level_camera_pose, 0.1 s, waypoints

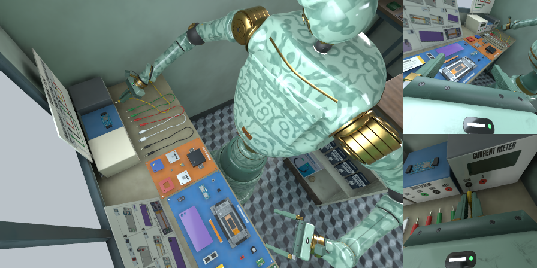R -346 917 636, -74 53 -42, -49 0 87, 10. L 309 785 22, -88 29 37, 38 -3 93, 110. Base. Camera 961, 6 90 44, 100 -7 0
R413729409426553458451500587010 L577696256412529537538497593110 B500500500

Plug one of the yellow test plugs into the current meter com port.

R412729408425553459452500588000 L577696255
